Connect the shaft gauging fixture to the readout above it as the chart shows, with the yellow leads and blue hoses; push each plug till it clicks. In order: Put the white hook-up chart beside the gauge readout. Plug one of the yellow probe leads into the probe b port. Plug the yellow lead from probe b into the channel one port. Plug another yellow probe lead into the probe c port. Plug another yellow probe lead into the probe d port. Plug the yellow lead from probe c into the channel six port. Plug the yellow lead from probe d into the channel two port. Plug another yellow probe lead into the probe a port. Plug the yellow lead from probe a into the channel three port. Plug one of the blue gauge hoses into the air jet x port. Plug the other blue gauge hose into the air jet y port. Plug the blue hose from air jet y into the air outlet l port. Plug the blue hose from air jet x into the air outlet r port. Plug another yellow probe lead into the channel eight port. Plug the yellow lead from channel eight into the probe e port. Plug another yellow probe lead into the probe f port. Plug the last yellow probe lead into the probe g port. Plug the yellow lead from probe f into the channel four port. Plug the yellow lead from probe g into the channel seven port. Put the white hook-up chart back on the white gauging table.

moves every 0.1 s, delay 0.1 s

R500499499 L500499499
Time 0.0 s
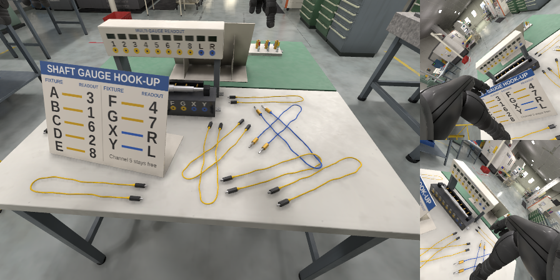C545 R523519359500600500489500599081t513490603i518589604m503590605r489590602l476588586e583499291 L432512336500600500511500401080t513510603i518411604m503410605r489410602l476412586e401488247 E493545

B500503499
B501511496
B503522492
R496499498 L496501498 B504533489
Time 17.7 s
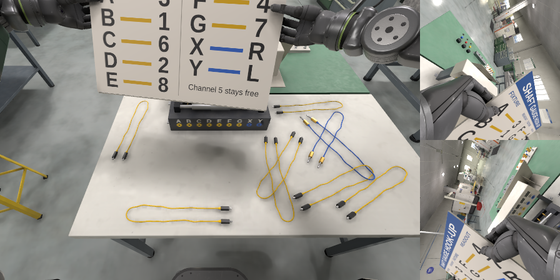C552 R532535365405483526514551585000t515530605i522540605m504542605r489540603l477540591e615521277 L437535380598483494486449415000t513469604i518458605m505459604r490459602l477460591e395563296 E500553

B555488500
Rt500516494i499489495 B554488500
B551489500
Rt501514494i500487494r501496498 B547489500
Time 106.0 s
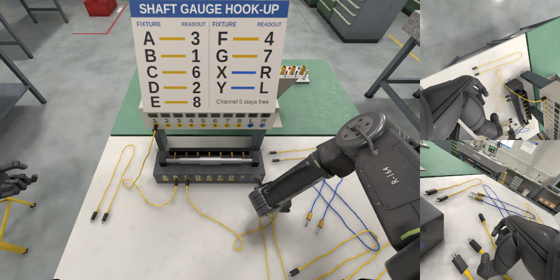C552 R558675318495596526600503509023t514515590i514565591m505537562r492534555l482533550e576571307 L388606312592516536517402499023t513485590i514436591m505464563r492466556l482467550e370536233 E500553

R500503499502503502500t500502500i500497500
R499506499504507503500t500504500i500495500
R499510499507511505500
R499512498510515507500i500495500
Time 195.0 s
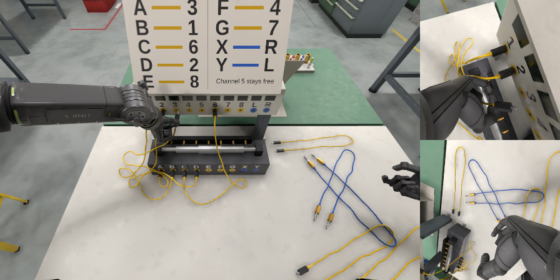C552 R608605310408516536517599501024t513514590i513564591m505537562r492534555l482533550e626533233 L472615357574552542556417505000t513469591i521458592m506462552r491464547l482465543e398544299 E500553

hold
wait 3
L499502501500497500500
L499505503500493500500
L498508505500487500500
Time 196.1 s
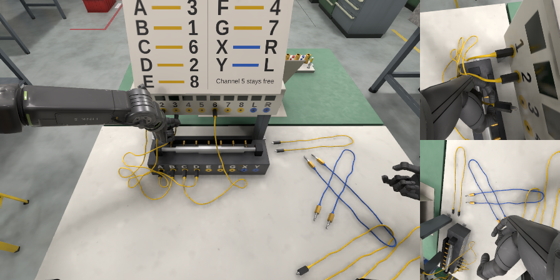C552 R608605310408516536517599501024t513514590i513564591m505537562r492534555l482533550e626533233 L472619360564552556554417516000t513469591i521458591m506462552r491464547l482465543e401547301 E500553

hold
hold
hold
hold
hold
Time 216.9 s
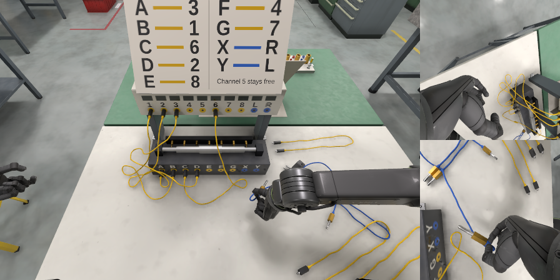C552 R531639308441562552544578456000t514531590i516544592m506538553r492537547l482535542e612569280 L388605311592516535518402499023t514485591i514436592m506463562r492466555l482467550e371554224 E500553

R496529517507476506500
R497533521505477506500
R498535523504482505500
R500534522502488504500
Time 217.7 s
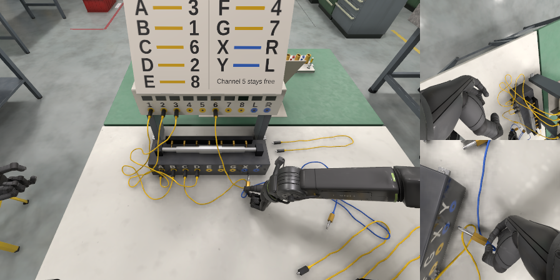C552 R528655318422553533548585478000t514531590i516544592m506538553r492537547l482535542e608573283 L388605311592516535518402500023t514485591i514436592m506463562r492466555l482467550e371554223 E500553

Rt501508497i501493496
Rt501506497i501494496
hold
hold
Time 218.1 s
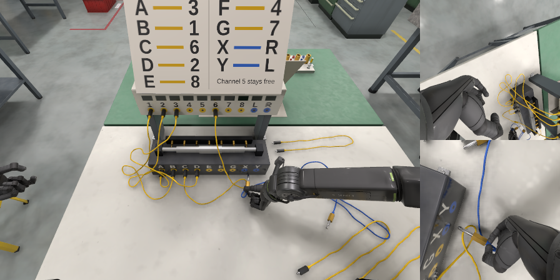C552 R528656318422553533548585478000t514531590i516545592m506538553r492537547l482535542e608573283 L388605311592516535518402499023t514485591i514436592m506463562r492466555l482467550e371554224 E500553

hold
R498499502
R495499505
R492500507
R492500507
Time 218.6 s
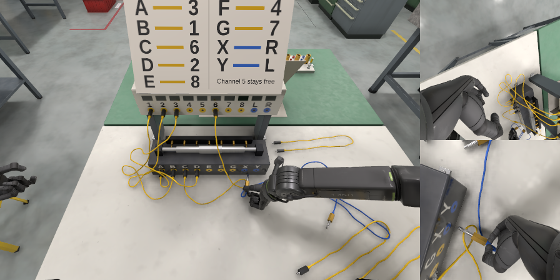C552 R527656319422553533548585478000t514531590i516545592m506538553r492537547l482535542e607573285 L388605311592516535518402499023t514485591i514436592m506463562r492466555l482467550e371554224 E500553

R494500505
hold
hold
hold
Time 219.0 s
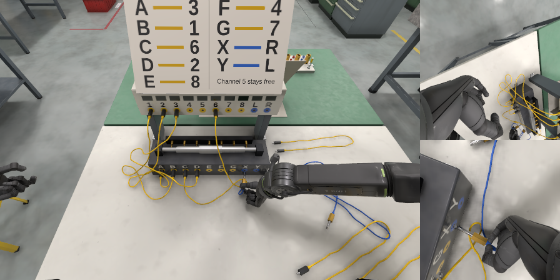C552 R525656321422553533548585478000t514531590i516545592m506538553r492537547l482535542e605574286 L388605311592516535518402499023t514485591i514436592m506463562r492466555l482467550e371554223 E500553

hold
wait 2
R502500502
R503500504
R503500508
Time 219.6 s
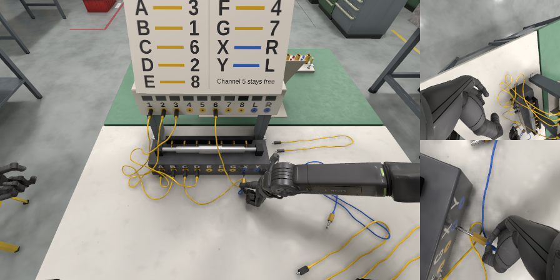C552 R525656322422553533548585478000t514531590i516545592m506538553r492537547l482535542e605574286 L388605311592516535518402499023t514485591i514436592m506463562r492466555l482467550e371554224 E500553

R502500509
R502499507
R501499504
hold
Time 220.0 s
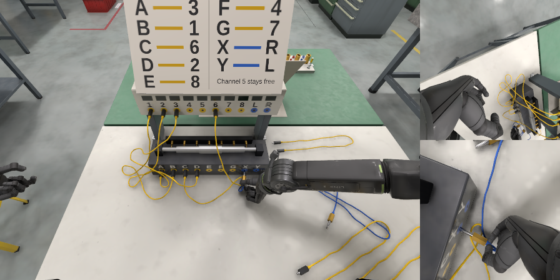C552 R526656324422553533548585478000t514531590i516545592m506538553r492537547l482535542e605573287 L388605311592516535518402499023t514485591i514436592m506463562r492466555l482467550e371554223 E500553

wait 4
R502500499
R503500499
R505501500
R507502500
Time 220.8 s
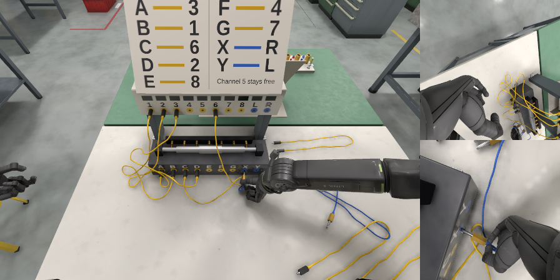C552 R526656324422553533548585478000t514531590i516545592m506538553r492537547l482535542e605573287 L388605311592516535518402499023t514485591i514436592m506463562r492466555l482467550e371554224 E500553

R508502500
R508502500
R506501505
R503500511
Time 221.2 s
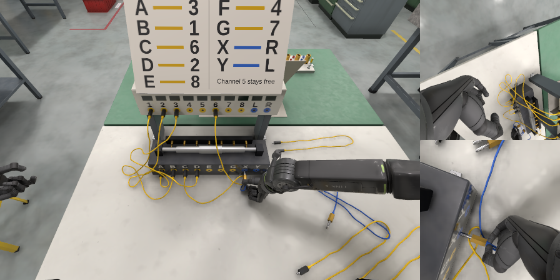C552 R528657325422553533548585478000t514531590i516545592m506538553r492537547l482535542e606573286 L388605311592516535518402499023t514485591i514436592m506463562r492466555l482467550e371554224 E500553

R501500516
R500499518t502508497i501493496
R501499518t503509496i502491495
R501499518t504510495i502490494
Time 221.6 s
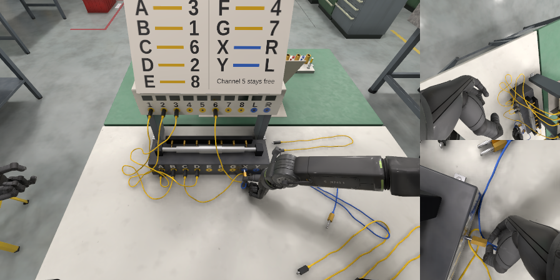C552 R529657329422553533548585478000t511531590i516545592m506538553r492537547l482535542e604573288 L388605311592516535518402499023t514485591i514436592m506463562r492466555l482467550e371554224 E500553

R501499515501500500500t505511495i503488493
Rt505512494i503487492
Rt505513493i503486490
hold
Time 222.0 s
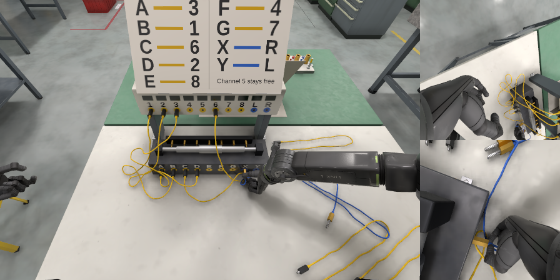C552 R529657332422553533548585478000t511532589i516546592m506538553r492537547l482535542e603573290 L388605311592516535518402499023t514485591i514436592m506463562r492466555l482467550e371554225 E500553

hold
hold
hold
R501500498t505510495i502488492r500499501l500500501
R501500491t504500500i500500497m500499504r500498503l500500502
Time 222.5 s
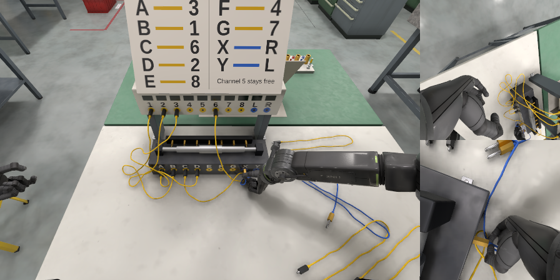C552 R529657332422553534548585478000t511532589i516546592m506538553r492536547l482535542e603573290 L388605311592516535517402499023t514485591i514436592m506463562r492466555l482467550e371554225 E500553

R501500482t503489501i498513499m500500505r500498506l501498506e506499494
R502497475t501483501i497517499m500498507r500498507l500498504
R506486472t500483501i497518501m499499506
R512472474500499499500t500490501i499509500l500500501
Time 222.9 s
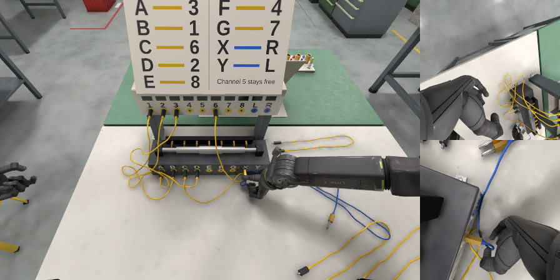C552 R529656325422553534548585478018t513518591i514561591m506536560r492534554l482533547e606572286 L388605311592516535517402500023t514485591i514436592m506463562r492466555l482467550e371554223 E500553

R519457476500496497500t500496500l500500501
R525448477500492495500r500500501
R530443476501488492500m500500501l500500501
R534442475501485490500l501500502
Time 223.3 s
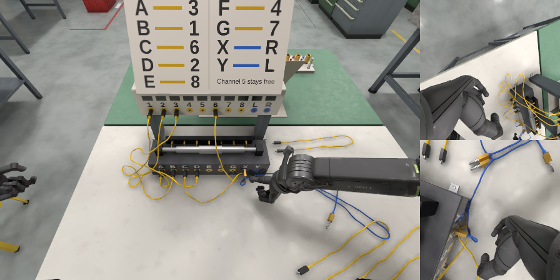C552 R536642318423556529553583482023t513514591i513564591m505536562r492533555l482533548e615563278 L388605311592516535517402499023t514485591i514436592m506463562r492466555l482467550e371554224 E500553

R538444475502483488500
R542447477503481487500
R544454482503479486500
R546461488504479486500
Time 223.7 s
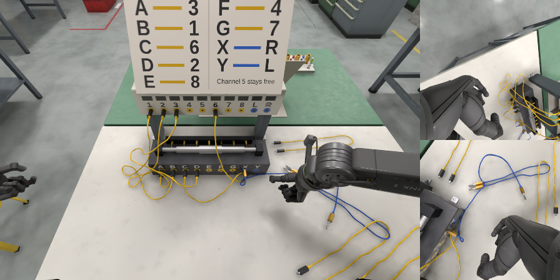C552 R548625311427566517566575495023t513514591i513564591m505536563r492533556l482533550e623554265 L388605311592516535517402499023t514485591i514436592m506463562r492466555l482467550e371554224 E500553

R547471496504479485500
R548480503505479486500
R547490511506479486500
R547498516507479486500
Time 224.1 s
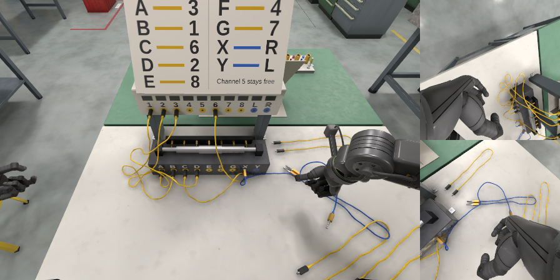C552 R563618311435576505576563515023t513514591i513564591m505536563r492533556l482533550e626550254 L388605311592516535517402499023t514485591i514436592m506463562r492466555l482467550e371554224 E500553

R545508522508479486500
R544516527509480487500
R541525532509480487500
R538533534510480487500
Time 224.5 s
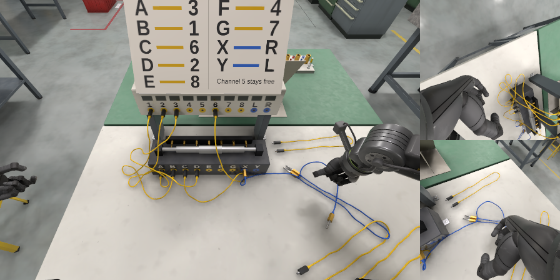C552 R577622319446584499578550538024t513514591i513564591m505536563r492533556l482533550e626550253 L388605311592516535518402499023t514485591i514436592m506463562r492466555l482467550e370554224 E500553

R533543535511480488500e495506522
R528551534511481488500
R522557529511482489500
R516560522510484491500
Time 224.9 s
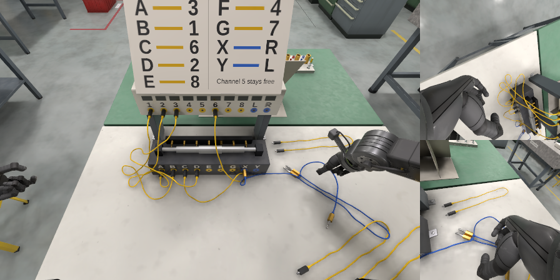C552 R587637329458590498573536558024t513514591i513564591m505536563r492533556l482533550e624553260 L388605311592516535518402499023t514485591i514436592m506463562r492466555l482467550e370554224 E500553

R509556513508488494500
R505548506
R502531502503496498500
R500517500
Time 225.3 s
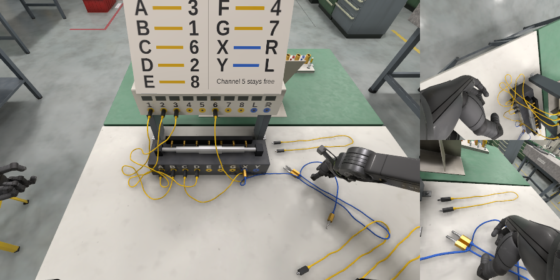C552 R590653333462593499568528568024t513514591i513564591m505536563r492533556l482533550e621558267 L388605311592516535518402499023t514485591i514436592m506463562r492466555l482467550e370554224 E500553

R500506499
hold
R500500499
hold
hold
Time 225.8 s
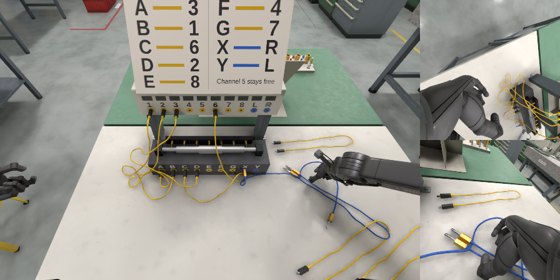C552 R590654333463593499567527569024t513514591i513564591m505536563r492533556l482533550e621559268 L388605311592516535518402499023t514485591i514436592m506463562r492466555l482467550e370554224 E500553

Rt501505500i501495500
Rt501511500i501489500
Rt501511500i501489500
Rt501508500i501495500
Rt500501500
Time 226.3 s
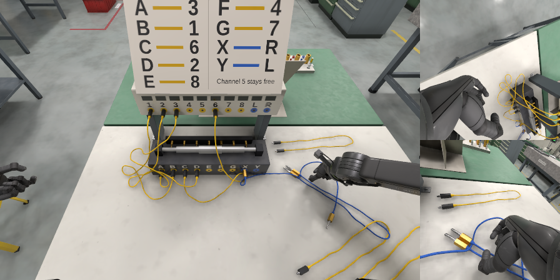C552 R589654333463593499567527569009t514524591i515555591m505536562r492533556l482533550e621559268 L388605311592516535518402499023t514485591i514436592m506463562r492466555l482467550e371554224 E500553

Rt500497499i501497499m500500499r500500499l500500499
Rt500495500i500498500m500501500r500501500l500499500
Rt500502500
Rl500500501
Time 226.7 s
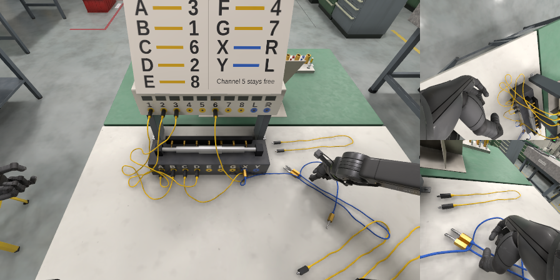C552 R589654333463593499567527569010t514522590i515553591m505536562r492534555l482533550e621559268 L388605311592516535518402499023t514485591i514436592m506463562r492466555l482467550e370554224 E500553

hold
Rt500503498i500495498m500500499r500500499l500501500
Rt500501500i500499500m501500500r500499500
R499501501501499500500t500502499i500497499r500499499
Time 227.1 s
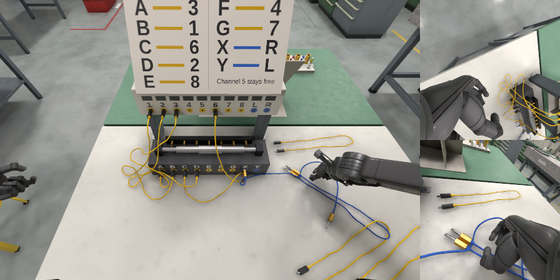C552 R589654333463593499567527569005t514526590i515551591m505537562r492534555l482533550e621559268 L388605311592516535518402499023t514485591i514436592m506463562r492466555l482467550e370554224 E500553

R496502503501497498500t500500501i500502501m500500501r500499500
R493505506502494497500
R491507508502490495500
R491510508503487494500
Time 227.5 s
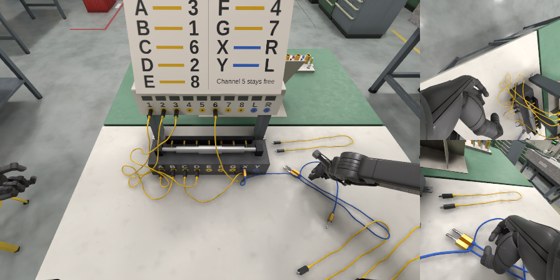C552 R588655334465594499565525571005t514527591i515552591m505537562r492533555l482533550e620560270 L388605311592516535518402499023t514485591i514436592m506463562r492466555l482467550e370554224 E500553

R492511507503487493500e492505514
R494514505502490495500
R496516503502494497500
R497518502
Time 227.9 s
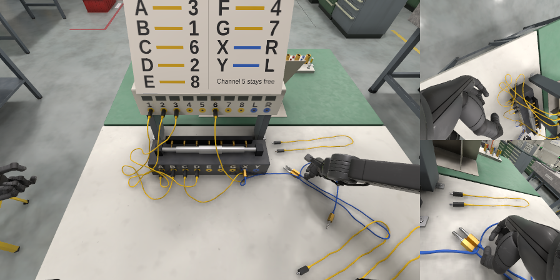C552 R586659337471596497557519580005t514527591i515552592m505537563r492533555l482533550e617562274 L388605311592516535518402499023t514485591i514436592m506463562r492466555l482467550e371554224 E500553

R499519500
R499516500
R500510499500500500500
hold
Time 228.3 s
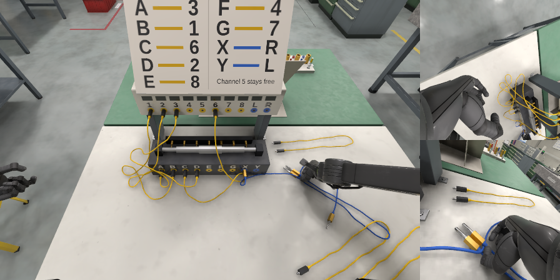C552 R585665337472596498556518581005t514527591i515552592m505537563r492533555l482533550e616566276 L388605311592516535518402499023t514485591i514436592m506463562r492466555l482467550e371554224 E500553

hold
Rt500499500
hold
hold
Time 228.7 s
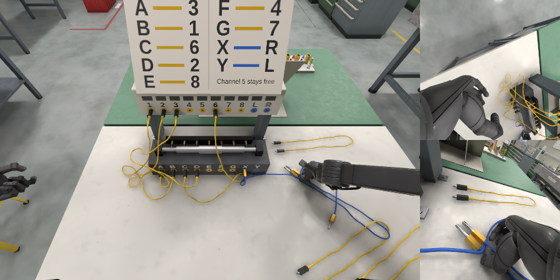C552 R585665337472596498556519581005t515527590i515552591m505537563r492533555l482533550e616566276 L388605311592516535518402499023t514485591i514436592m506463562r492466555l482467550e371554224 E500553

Ri499500500
Rt500504500i500496500
R499501498
R499502498i501495500
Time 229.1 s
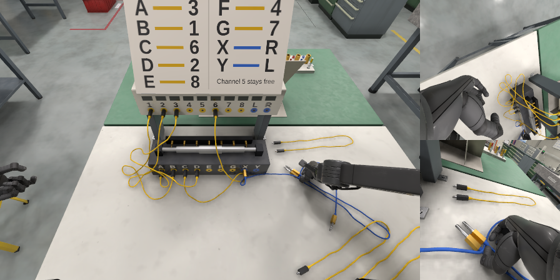C552 R585665337472596498556519581003t515528590i515551591m505537563r492533555l482533550e616566276 L388605311592516535518402499023t514485591i514436592m506463562r492466555l482467550e371554224 E500553

R499502497t500503500i501495500
R499502497t500502501
Rt500502500i500496500
Rt500500499i500498499
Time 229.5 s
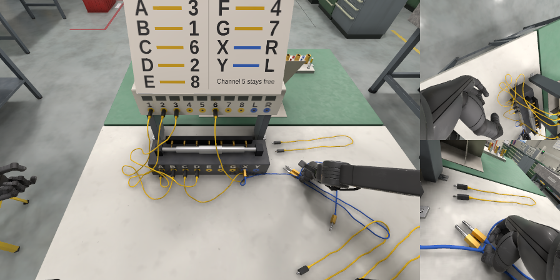C552 R585666337472596498556518581000t515531590i516546592m505537563r492533555l482533550e616566276 L388605311592516535518402499023t514485591i514436592m506463562r492466555l482467550e371554224 E500553

Rt501506496i501493496m500500498r500501498l500500499
R500498498t501511494i502489493m500500497r500500497l500500498
R500493498t502513493i503488492
R500486499m500500497r500500498l501500498
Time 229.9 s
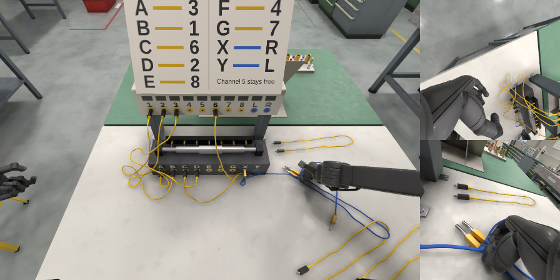C552 R585666336472596498556518581000t515532589i516545591m505537560r492534553l482533549e616566275 L388605311592516535518402499023t514485591i514436592m506463562r492466555l482467550e371554224 E500553

R501482499t501508496i501492495r500500498l501501498
R500483499t500505498i501495498m500500497r500500498
Rr500500498l500500498
R500494499t500505498m500500497r500500498l500500498
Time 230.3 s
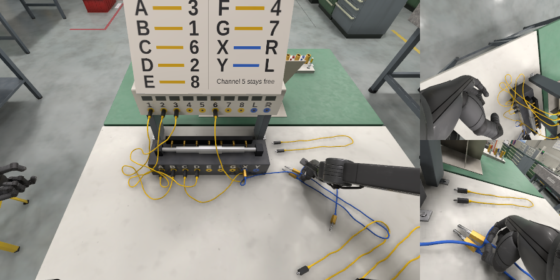C552 R585661336472596498556518581000t515532590i518545591m505537557r492533551l482534546e617563274 L388605311592516535518402499023t514485591i514436592m506463562r492466555l482467550e371554224 E500553

Ri500494497r500500498
Rm500500498r500501498l500500498
Rm500500498
Rl500501498
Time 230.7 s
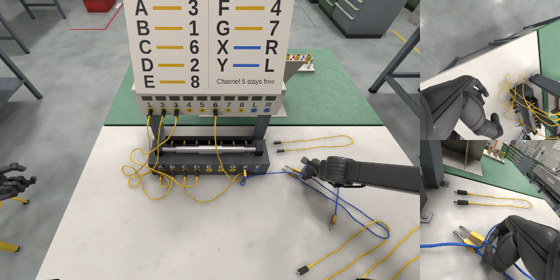C552 R585660336472596497556519581000t515531590i516545592m505537555r492534549l482534544e617563274 L388605311592516535518402499023t514485591i514436592m506463562r492466555l482467550e371554224 E500553

Rm500501498r499501499
hold
hold
R500487499r500501499
R500473499500501500500
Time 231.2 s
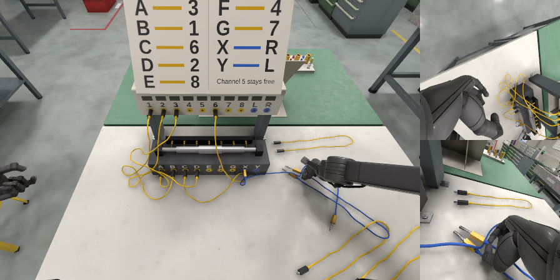C552 R585660336472596497556519581000t515531590i516545592m505538552r491535547l482535543e618563273 L388605311592516535518402499023t514485591i514436592m506463562r492466555l482467550e371554224 E500553

R498455497498504501500
R495443493496509503500t501507497i501493496
R488439487493515505500t501508496i502492495e511474484
R482440482492519506500t501509496i502491495
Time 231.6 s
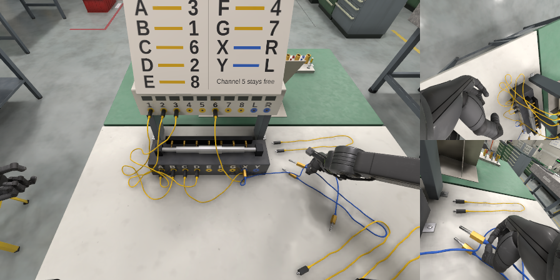C552 R583644335470595497562522576000t515532590i516545592m505538552r491536547l482535543e621556268 L388605311592516535518402499023t514485591i514436592m506463562r492466555l482467550e370554224 E500553

R476448477491522508500t501511495i502490494
R471457473490522508500t502512494i503489493
R467466470491523509500t502513492i503487491
R465474467491523509500
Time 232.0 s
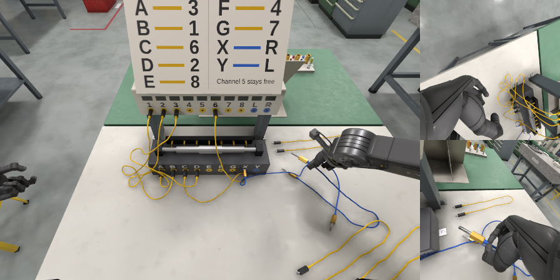C552 R575629328461592497575534557000t515532590i516545592m505538552r491536547l482535543e623551265 L388605311592516535518402499023t514485591i514436592m506463562r492466555l482467550e371554224 E500553

R463482466492523510500
R462488465492523511500
R461495466493523511500
R461501468493524511500
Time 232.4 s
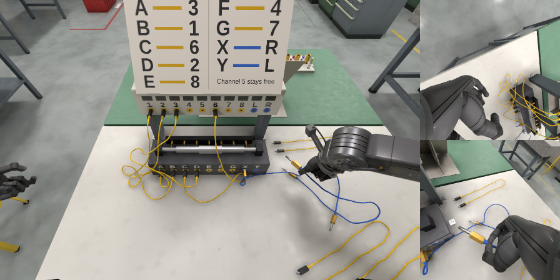C552 R563624318451587501582546533000t515532590i516544592m505538552r491536547l482535543e622551267 L388605311592516535518402499023t514485591i514436592m506463562r492466555l482467550e371554224 E500553

R461508470494524511500
R462515473495524512500e490509520
R465522478496523512500e489515519
R468528483497523512500e488518519
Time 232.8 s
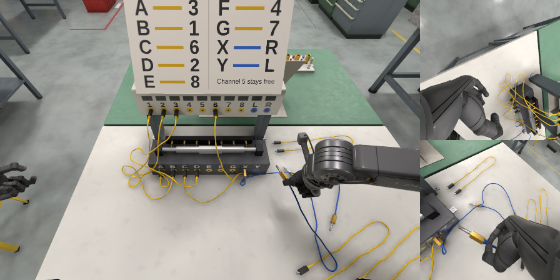C552 R550628310442581511582557509000t514532590i516544592m505538552r491536547l482535543e620554273 L388605311592516535518402499023t514485591i514436592m506463562r492466555l482467550e371554224 E500553

R472536491497523512500e487523518
R476543499498523512500e485527517
R481551510499521512500e483530516
R487556519500519510500e483530515
